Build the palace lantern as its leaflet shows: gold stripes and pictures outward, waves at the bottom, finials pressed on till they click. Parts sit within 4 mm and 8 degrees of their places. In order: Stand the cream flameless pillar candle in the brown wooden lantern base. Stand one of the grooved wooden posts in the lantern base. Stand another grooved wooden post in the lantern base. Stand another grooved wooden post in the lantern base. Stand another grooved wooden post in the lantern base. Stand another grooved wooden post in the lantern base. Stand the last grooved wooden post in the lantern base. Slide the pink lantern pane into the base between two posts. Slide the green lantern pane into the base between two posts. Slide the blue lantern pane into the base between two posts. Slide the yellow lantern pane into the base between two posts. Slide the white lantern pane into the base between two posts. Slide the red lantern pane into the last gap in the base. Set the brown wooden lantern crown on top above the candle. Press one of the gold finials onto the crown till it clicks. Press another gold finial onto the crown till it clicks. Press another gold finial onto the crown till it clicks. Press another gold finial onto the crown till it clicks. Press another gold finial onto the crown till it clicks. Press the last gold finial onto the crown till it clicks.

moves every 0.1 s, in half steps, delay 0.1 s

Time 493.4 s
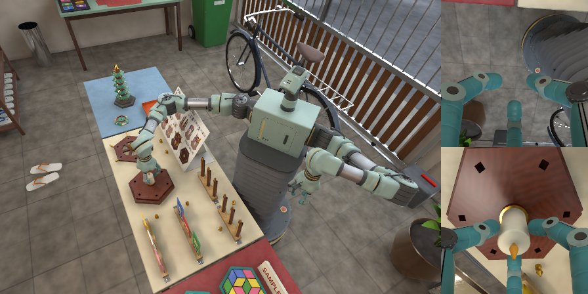C549 R434781438500600500583500445041t500471645i525514646m476514646e454718506 L603733389500600500412500547033t500524647i521488647m479488647e670682370

hold
R503482501
R503450501
R506416500500492500500t500507500i494496500m507496500
R513396500501472502500t500502500i497499499m503498499
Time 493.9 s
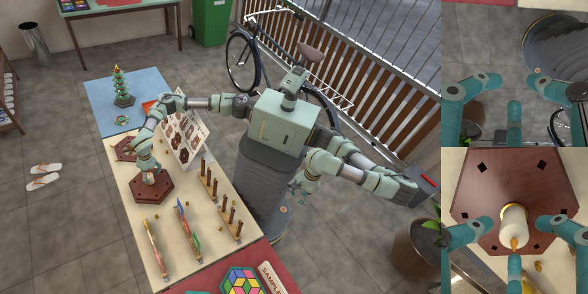C549 R434778438500600500583500445055t500465646i531518646m469518647e454717506 L603733389500600500412500547033t500524647i521488647m479488647e670682369

R529394498501452502500t500510498i487493496m513492496
R555400494500438500500t500504500i496498500m504497500
R579410490500432500500
R600422486500430500500t500502501i500500502m500500502
R614436485502428499500t500501500i498499500m503499500
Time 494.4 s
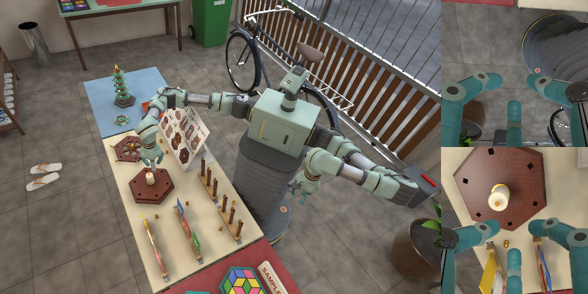C549 R444754437499600499598501483038t500473646i523514646m477513646e454708506 L603733389500600500412500547033t500524647i521488647m479488647e670682369

R623450486502428499500t500512496i484491493m516491493
R627460485502428499500t500502500i497498499m503498499
R629470484500428500500t500508497i490494496m510494495
R630478483500428500500t500495503i507504504m492505504
R631488485501430497500
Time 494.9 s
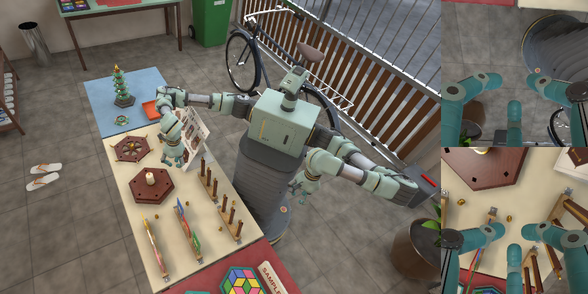C549 R472745433499600500592501538018t500480644i514508643m487507643e454702500 L603733389500600500412500547033t500524647i521488647m479488647e670682369

R631494485501430497500t500495502
R630504483501430497500
R630514483499428498500
R627528485500428500500
R610538487500428500500
